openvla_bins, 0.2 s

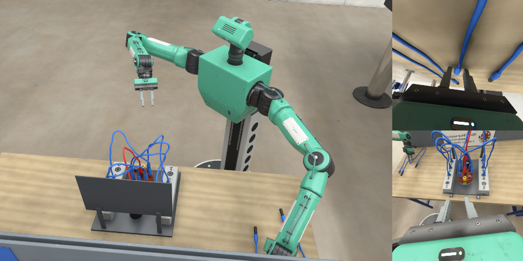R -235 -131 1504, 10 99 -9, -99 8 -15, 34. L 343 479 1294, 23 18 96, -92 -29 27, 28. Base. Camera 1219, 4 -75 -66

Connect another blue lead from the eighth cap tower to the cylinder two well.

128 128 128 128 128 128 79 129 130 130 126 128 130 65 128 128 128
